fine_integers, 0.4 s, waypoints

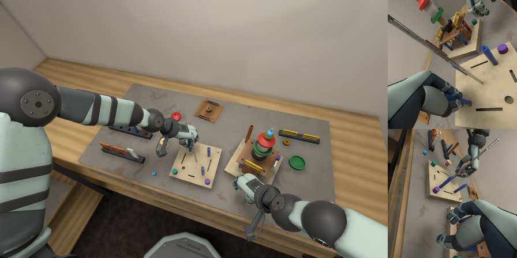R 390 -144 93, 0 0 -100, 71 71 0, 32, tips 13 17 105, 20 62 105, 5 62 105, -8 34 55. L 505 72 83, -2 2 -100, -57 82 3, 3, tips 12 -30 104, 19 -42 106, 5 -48 106, -8 -37 47. Base. Camera 219 -87 675, 50 23 -83, 32 -94 -7
38999,-14409,9254,-12056,-29006,9,3198,1285,1707,10475,2012,6168,10508,524,6162,10498,-826,3360,5526,50499,7171,8270,9418,-29793,-333,266,1160,-2983,10403,1943,-4238,10556,451,-4779,10580,-821,-3652,4705,0,0,0

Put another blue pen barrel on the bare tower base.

38994,-14412,9254,-12055,-29008,9,3204,1298,1715,10477,2007,6115,10504,521,6167,10495,-828,3360,5537,50604,7104,8108,9414,-29797,-333,0,1186,-3898,10122,1960,-4352,10460,451,-4190,10298,-820,-3612,4703,-4,2,0
